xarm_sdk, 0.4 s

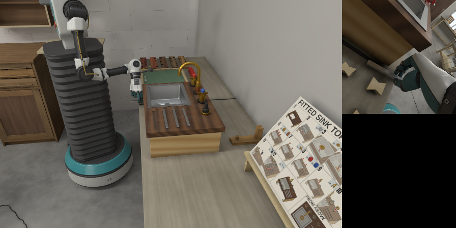R 269 -404 28, 0 0 -100, -30 -95 0, 7, tips 15 35 124, 23 57 126, 6 57 125, -10 42 56, -22 41 51. Base. Camera -177 -1703 786, 39 75 -54, 89 -46 1
arm.set_servo_cartesian([269.0, -403.5, 27.7, -179.8, 0.1, -17.4])
arm.set_gripper_position(61)
arm.move_thumb(14.9, 35.4, 124.0)
arm.move_index(23.3, 57.2, 125.6)
arm.move_middle(6.4, 57.4, 124.8)
arm.move_ring(-10.3, 42.0, 56.3)
arm.move_little(-21.9, 41.3, 51.0)
base.move(0.0, 0.0, 0.0)

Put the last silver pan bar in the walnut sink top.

arm.set_servo_cartesian([287.9, -377.5, 107.8, -179.4, -0.3, 0.2])
arm.set_gripper_position(0)
arm.move_thumb(17.1, 53.9, 117.2)
arm.move_index(21.6, 47.8, 121.7)
arm.move_middle(5.2, 48.6, 120.4)
arm.move_ring(-10.7, 42.3, 56.0)
arm.move_little(-21.6, 41.3, 50.9)
